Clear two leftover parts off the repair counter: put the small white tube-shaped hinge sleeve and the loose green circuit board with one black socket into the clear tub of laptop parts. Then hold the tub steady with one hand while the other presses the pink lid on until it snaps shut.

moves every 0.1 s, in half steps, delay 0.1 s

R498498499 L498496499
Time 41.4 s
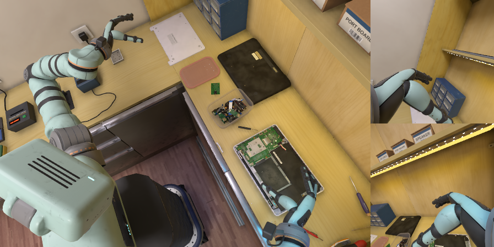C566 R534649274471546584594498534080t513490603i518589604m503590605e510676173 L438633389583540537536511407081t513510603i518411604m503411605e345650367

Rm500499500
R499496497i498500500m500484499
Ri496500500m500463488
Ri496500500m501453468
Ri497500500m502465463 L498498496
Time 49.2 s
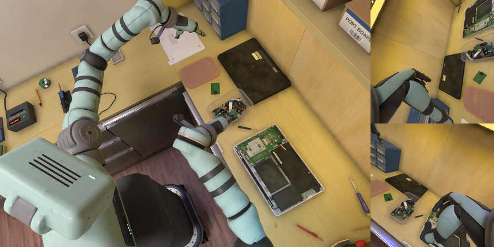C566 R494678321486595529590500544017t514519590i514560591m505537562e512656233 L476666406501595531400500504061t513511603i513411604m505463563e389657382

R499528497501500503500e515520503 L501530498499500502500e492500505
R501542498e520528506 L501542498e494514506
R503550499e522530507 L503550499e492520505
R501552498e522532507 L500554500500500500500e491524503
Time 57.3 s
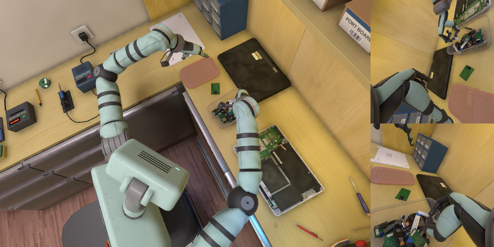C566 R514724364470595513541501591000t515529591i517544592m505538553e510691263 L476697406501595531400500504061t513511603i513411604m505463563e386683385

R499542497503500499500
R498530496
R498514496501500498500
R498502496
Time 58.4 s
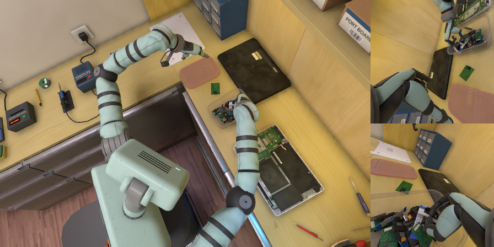C566 R515733365471595513540500592000t516529591i517544592m505538553e509697264 L476697406501595531400500504061t513511603i513411604m505463563e386684385

hold
hold
Rt501508496i500492494 L506516487t500498501i500502501
Rt501503499i500497499 L518538476t500492501i500508501
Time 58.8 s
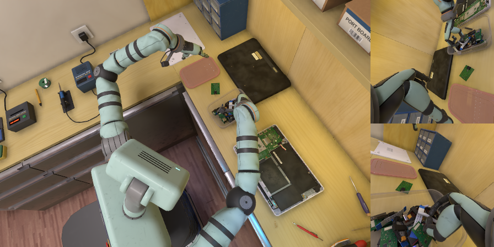C566 R515733364471595513540500592000t516529591i517544592m505538553e509697264 L477698406501595531400500504061t513511603i513411604m505463563e386684385

R498494496t500499500i500501500 L529558466t500490498i500511497
Rt500498500 L536572459t500488494i500512491
R498494496t500498500i500502500 L538578456501500498500t500492494i500508488
R498490496t500495500i499508500m500499503 L535580456i500508489e525472502
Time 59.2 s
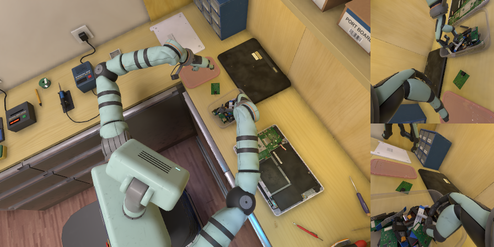C566 R515733365471595513540500592000t516529591i518545592m505538553e509697264 L483710400500595531400499504044t512500602i513425603m505463563e388682385

R499474494t499491501i499512500m500499506 L533578457t497503492i501510494e536532514
R498456492t499494500i498509499m500499506 L534574458i501510497
R491448477502498497500t499498499i498505499m500500505 L531560463t499500488i500506499
R484446459504496493500m500500503 L523542472t500493492i500503500
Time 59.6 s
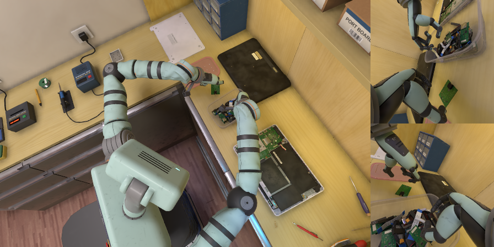C566 R514726364472595513540499592012t515521591i516556592m505536559e510694263 L492730390501595531400500503031t513494597i514438592m505463563e394686387

R478458434508494488500m500500502e557492437 L512520481t500489495
R472472413508490484500i499500500m500500502 Lt500493499i500502500
R468482401509490482500m500500501 Lt500496499i501507497m500500498
R467484400509490482500 Li500500499m501500500
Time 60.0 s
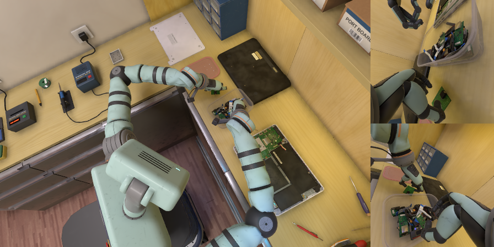C566 R510719349481596518535489593012t514522590i515557592m505536562e522692249 L494734387501595531400500504020t513484591i514440591m505463563e398694388

R468486406508490484500 Lt501498499i500498500
R471486412508490484500 Lt500497499i500502500m500501500
R475488427506492487500 Lt500499500i500499501m499500500
R481490448504494491500
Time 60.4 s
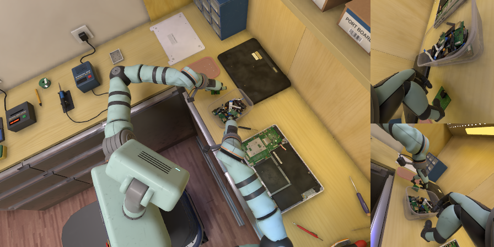C566 R504716330493596525527477594012t514522590i514557592m505536562e530693232 L494734387501595531400500504016t514481590i514442590m505464562e398693388

R491494470500496496500
R496498488
Lm501500500
hold
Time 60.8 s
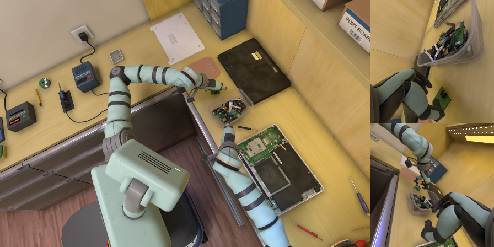C566 R502716325495596526524476594012t514522590i514557592m505536562e532693226 L494734387501595531400500504018t514482590i514440591m505463562e398693388

hold
hold
R498496499
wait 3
L500510500
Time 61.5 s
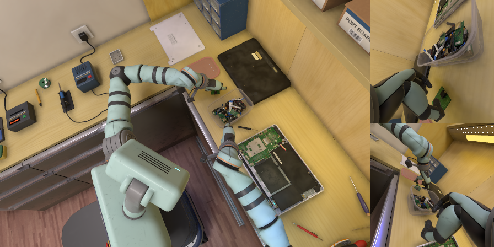C566 R502716325495597526524476594012t514522590i514557592m505536562e532693226 L494734387501595531400500504018t514482590i514440591m506463562e398693388

L501524503
L499526502
L498522499
R498496499 L498510499
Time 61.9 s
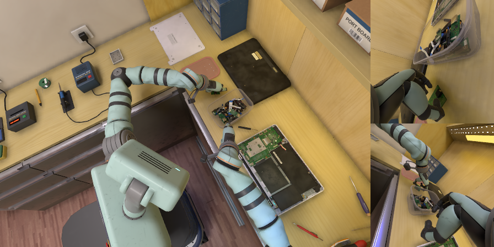C566 R502716325495597526524476594012t514522590i514557592m505536562e532693226 L495739388501595531400500504018t514482590i514440591m506463562e398696388

hold
hold
hold
Lt501495500i501505500
hold
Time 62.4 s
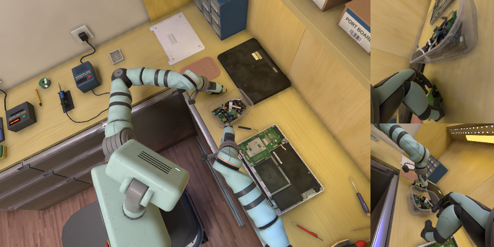C566 R502716325495596526524476594012t514522590i514557592m505536562e532693226 L495741388501595531400500504018t514482590i514440591m506463562e398697388

Li500505500
Lt500499500i500501500
Lt500499499i500503498m500500499
Lt500495498i501507497m500500497
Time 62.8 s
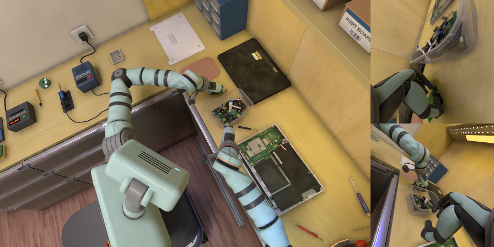C566 R502716325495596526524476594012t514522590i514557592m505536562e532693226 L495741388501595531400500504012t514478591i515444592m506463562e398697388

Lt501491497i502510496
Lm500500497
Lt500502502i499498503m500500503
Lt500501501i499499502m500500503
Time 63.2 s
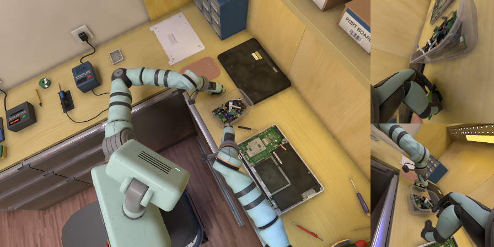C566 R502716325495596526524476594012t514522590i514557592m505536562e532693226 L495741388501595531400500504003t515473589i516451589m506463559e398697388

Lt500498499i500503499m499500500
Lt501492496i502509496m500500497
Lt501492497
Lt501492497m500500497
